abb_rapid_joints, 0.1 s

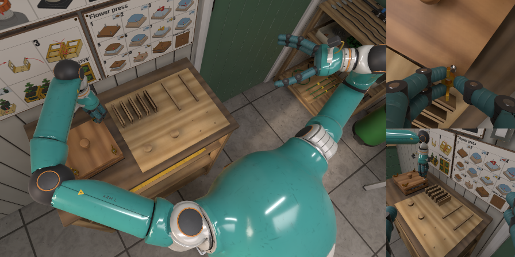R joints 48 86 63 137 -61 81 -68, 317 -218 390, 66 67 -34, 74 -65 15, 126, tips 0 -75 146, 12 74 147, -12 74 147. L joints 119 74 -79 81 -76 95 65, 582 298 105, -4 -2 -100, 86 51 -5, 6, tips 0 12 145, 12 -11 146, -12 -11 146. Torso joints 348. Base. Camera 83 292 892, 32 -31 -89, -54 -84 10
T_ROB_R: MoveAbsJ [48.4,86.0,63.2,136.6,-61.1,81.0,-68.2], vmax, fine, tool0;
T_ROB_R: g_MoveTo 126.1;
T_ROB_R: Set_thumb [0.0,-74.9,145.6];
T_ROB_R: Set_index [11.5,73.6,146.7];
T_ROB_R: Set_middle [-11.5,73.6,146.7];
T_ROB_L: MoveAbsJ [119.5,74.2,-79.0,81.2,-76.2,94.6,64.8], vmax, fine, tool0;
T_ROB_L: g_MoveTo 6.3;
T_ROB_L: Set_thumb [0.0,12.2,144.9];
T_ROB_L: Set_index [11.5,-11.3,146.2];
T_ROB_L: Set_middle [-11.5,-11.1,146.3];
Set_torso [348.1];
Set_base [0.0,0.0,0.0];

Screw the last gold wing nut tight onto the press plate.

T_ROB_R: MoveAbsJ [48.4,86.0,63.3,136.6,-61.1,81.1,-68.2], vmax, fine, tool0;
T_ROB_L: MoveAbsJ [118.5,74.5,-79.1,80.7,-76.5,93.9,63.3], vmax, fine, tool0;
T_ROB_L: g_MoveTo 0.0;
T_ROB_L: Set_thumb [0.0,3.7,141.8];
T_ROB_L: Set_index [11.5,-4.6,143.7];
T_ROB_L: Set_middle [-11.5,-3.3,143.3];
Set_base [-0.1,0.0,0.0];
